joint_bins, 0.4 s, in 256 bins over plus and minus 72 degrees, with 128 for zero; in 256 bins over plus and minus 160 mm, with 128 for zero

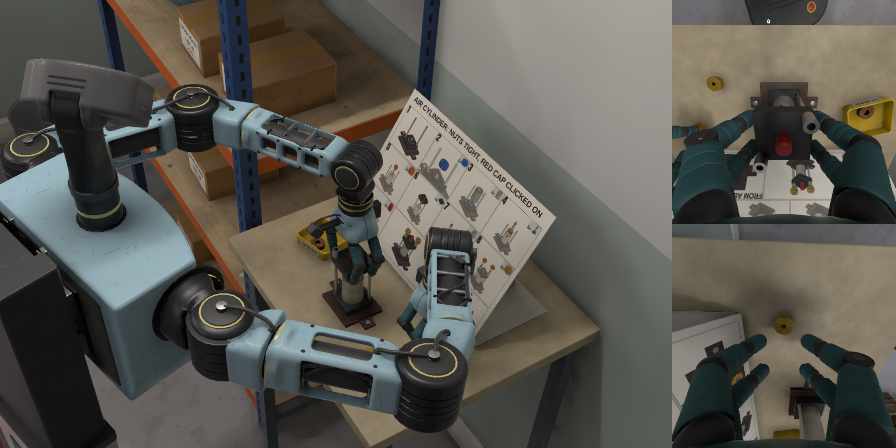R joints 89 66 -99 105 90 -76 -128, 463 -289 63, 2 8 -100, -98 22 0, 34, tips 19 -25 131, 19 25 131, -19 25 131, -19 -25 131. L joints 89 -7 -90 67 89 -90 -31, 450 -113 119, -1 0 -100, 26 97 0, 52, tips 19 33 131, 19 -35 131, -19 -34 131, -19 34 131. Torso joints 657. Base. Camera -340 -859 1255, 51 51 -69, 71 -70 1

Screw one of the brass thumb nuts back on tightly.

128 128 128 128 128 128 128 80 128 128 128 128 128 128 128 128 128 128 128 128 127 128 127 128 128 129 128 85 128 128 128 128 128 128 128 128 128 128 128 128 128 128 128 128
